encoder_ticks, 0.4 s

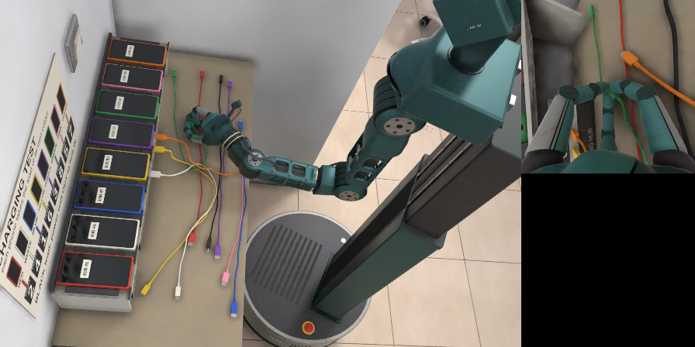R joints -17 -7 101 -96 -39 -79, 544 -3 22, 81 -23 -54, -46 32 -83, 8, tips 0 -11 151, 11 6 152, -12 7 152. Torso joints 663. Base. Camera 205 733 1228, 7 -49 -87, -89 -41 17
1859,1965,3200,953,1602,1152,8,0,-11,151,11,6,152,-12,7,152,663,0,0,2048

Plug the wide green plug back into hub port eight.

1858,1965,3202,957,1601,1147,16,0,-16,153,15,8,153,-14,8,153,663,0,0,2048
